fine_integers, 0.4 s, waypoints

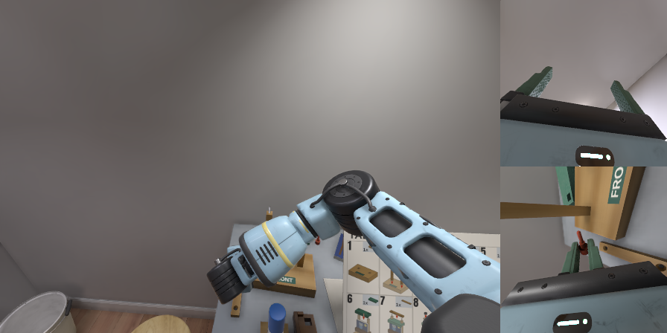R 525 -213 97, 59 -49 -64, -68 13 -72, 16. L 699 308 776, 99 -16 -2, 14 93 -33, 110. Base. Camera 119 -37 655, 81 -36 -46, -41 -91 0
52519,-21313,9710,-15283,21801,-11952,1620,69943,30842,77608,-1435,15971,-3902,11000,0,0,0

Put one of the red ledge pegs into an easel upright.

56199,-23425,8205,-12972,20058,-7809,19,69934,30827,77619,-1438,15973,-3896,11000,2,-22,0
